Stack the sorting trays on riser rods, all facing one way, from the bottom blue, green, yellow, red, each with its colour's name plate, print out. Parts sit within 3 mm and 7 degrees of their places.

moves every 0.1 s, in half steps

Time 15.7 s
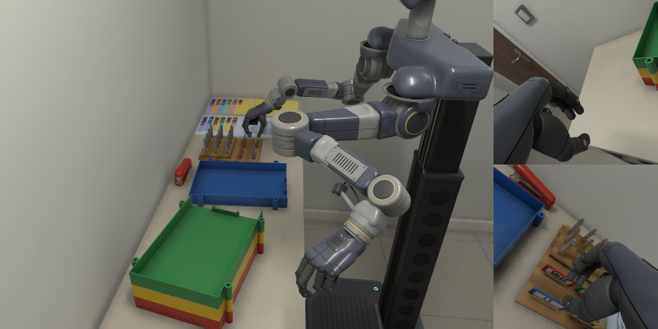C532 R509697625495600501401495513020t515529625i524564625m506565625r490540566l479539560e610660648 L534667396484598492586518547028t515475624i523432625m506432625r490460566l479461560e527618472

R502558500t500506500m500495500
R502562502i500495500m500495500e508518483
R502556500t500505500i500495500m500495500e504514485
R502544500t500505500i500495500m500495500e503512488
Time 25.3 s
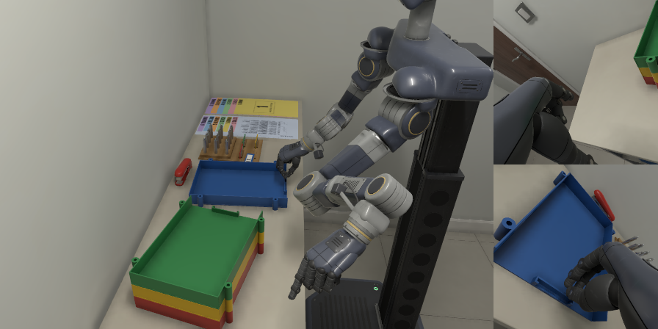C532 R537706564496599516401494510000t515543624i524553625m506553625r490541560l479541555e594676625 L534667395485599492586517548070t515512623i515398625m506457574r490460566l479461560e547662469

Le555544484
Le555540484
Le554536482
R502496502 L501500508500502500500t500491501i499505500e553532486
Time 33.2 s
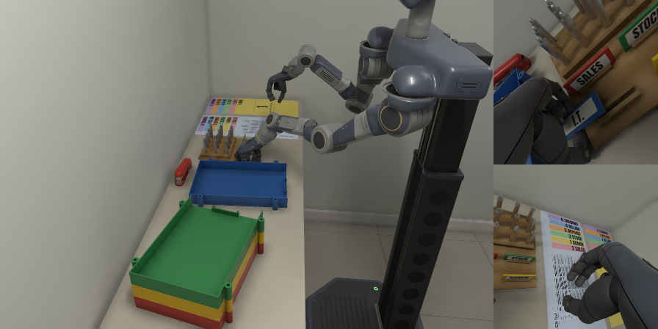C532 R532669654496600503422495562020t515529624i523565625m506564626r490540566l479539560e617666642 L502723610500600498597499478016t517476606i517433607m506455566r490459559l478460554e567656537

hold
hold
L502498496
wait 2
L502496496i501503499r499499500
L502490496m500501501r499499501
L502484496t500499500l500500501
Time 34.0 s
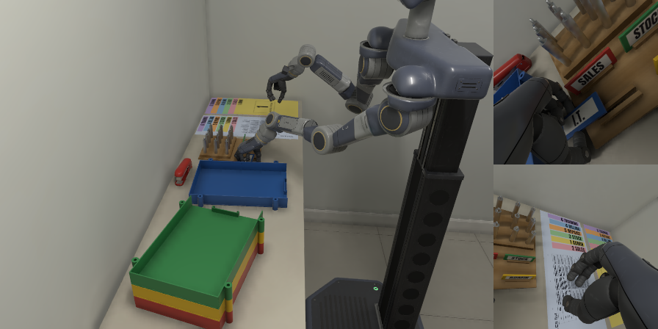C532 R532669654496600503422495562020t515529624i523565625m506564626r490540566l479539560e617666642 L502723610500600498597499478016t517475606i518433608m506456566r490459559l478460554e567656536

L502480498r500500501
L502478498
L502476498
L502476498
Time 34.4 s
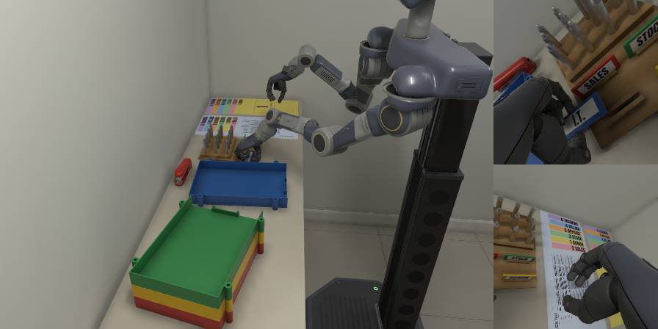C532 R532669654496600503422495562020t515529624i523565625m506564626r490540566l479539560e617666642 L502719610500600498597499478016t517476607i518433608m506456567r490459560l478460555e567657536

L502472498
L502468498
L504464496
L504466496
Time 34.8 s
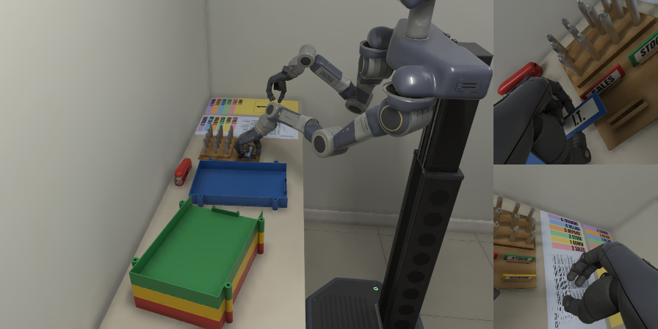C532 R532669654496600503422495562020t515529624i523565625m506564626r490540566l479539560e617666642 L502712610500600498597499478016t517476607i518433608m506456567r490459560l478460555e567658535

L502478498
hold
hold
hold
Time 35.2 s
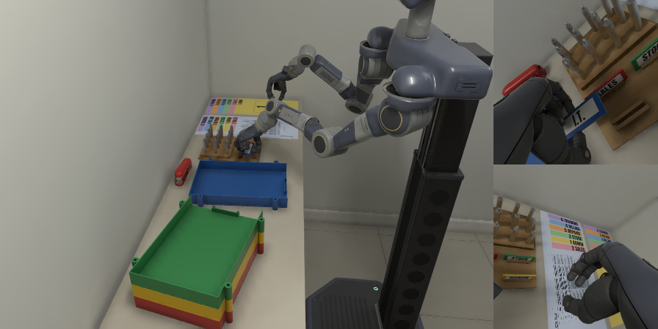C532 R532669654496600503422495562020t515529624i523565625m506564626r490540566l479539560e617666642 L502709610500600498597499478016t517476607i518433608m506456567r490459560l478460555e567658535

L502470498
R501498494 L502442496500500502500
R491494475500494498500 L502426486499498506500
R477488450498486496500 L501426472497494512500
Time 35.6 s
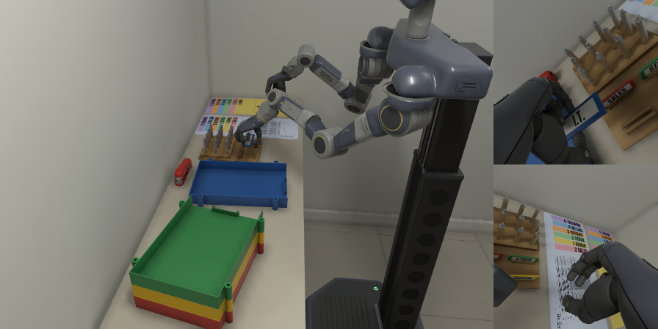C532 R530669651497600503420496560020t515529624i523565625m506564626r490540566l479539560e615666643 L502697608497600497598503479016t517476607i518433608m506456567r490459560l478460555e567659535

R464482427495478494500 L499440454496488523500
R454480410495474494500e436470525 L499458438493484529500
R453478402497472492500 L501466432493484533500t500499499i500504499l501500500
R455478400497472492500 L499468432494484535500t500498499
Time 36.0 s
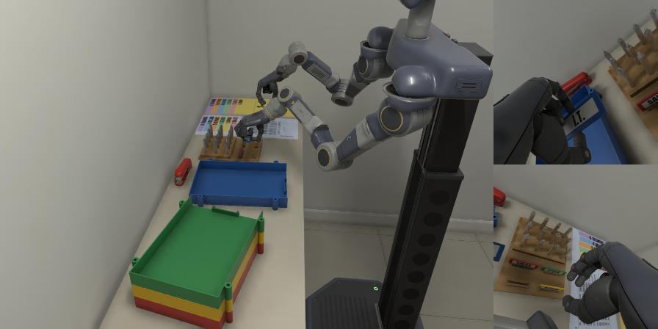C532 R522665634502600500411502545020t515529624i523565625m506564626r490540566l479539560e602660648 L501689597479597493597520488016t517476607i518433608m506456567r490459560l478460555e570667528

R455478398495472492500 L498470430494482535500m500500499r500500499l501500499
R455478398495472492500e413464497 L499470432493482533500i501505498m500499499
R457478400497470492500e413460491 L499470432493482533500m500499498r500499498l500499498
R459478400497470492500e413462481 L499470432491482533500
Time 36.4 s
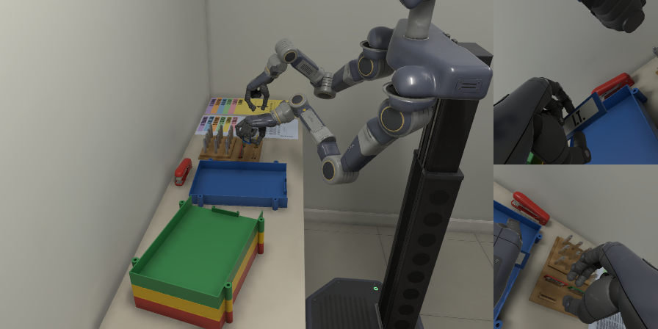C532 R512661612508600499403508524020t515529624i523565625m506564626r490540566l479539560e582652647 L499682582456589485590544499016t517476607i517433608m506456566r490458559l479459553e573674519

R461478398497472492500e414462471 L499470434492482533500
R463478395499472492500 L497470432493482533500
R465478395499472492500 L497472432494482535500
R465478395499472492500 L497472432494482535500
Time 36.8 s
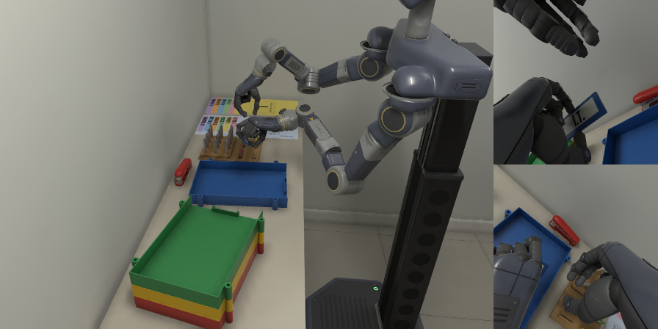C532 R502656587516599500401516500020t515529624i523565625m506564626r490540566l479539560e564644639 L497674565436572472573568508016t517476607i518433607m506455565r490458558l478459552e576678511

R467478395499472492500e430458445 L497472434493482533500
R469478395499472492500 L497472434493482533500
R471478395501472492500 L497472432491482533500i500503499
R471478395501472492500 L495472432491484533500t499499499l500501501
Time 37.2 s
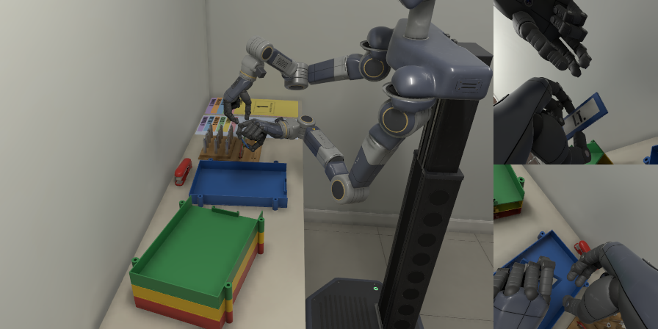C532 R496651567522597505404523482020t515529624i523565625m506564626r490540566l479539560e549635625 L496668552426555461555582512016t517476607i517433607m506455565r490458558l478459552e578681504

R473480394501472492500 L495472434493484533500m500501501r500501501
R475480398501472492500e459456418 L495474438495484533500
R481484420502478496500e471460435 L497480450495486527500t500499499m500500502r500500502l501500501
R488488445502486498500 L498486464496490519500r500500501
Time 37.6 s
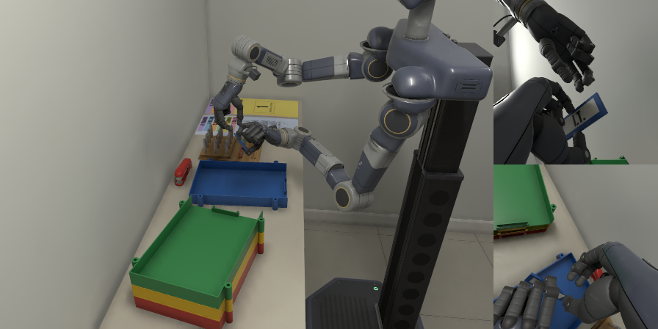C532 R490647545527596512412529463020t515529624i523565625m506564626r490540566l479539560e540626608 L494662538421534450532594513016t517476607i517433608m506456567r490458559l478460554e580683499

R497494474 L500492482r500500501
L502496496500498502500m500500501l500500501
hold
R502500502
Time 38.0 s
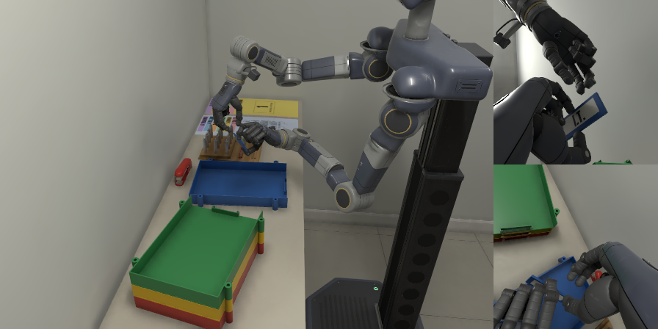C532 R489647543527596512412529462020t515529624i523565625m506564626r490540566l479539560e539624605 L494661536421532448529595514016t517476606i517433608m506456568r490459560l478459555e580684498

L502500500
hold
hold
R502500500 L502500500
hold
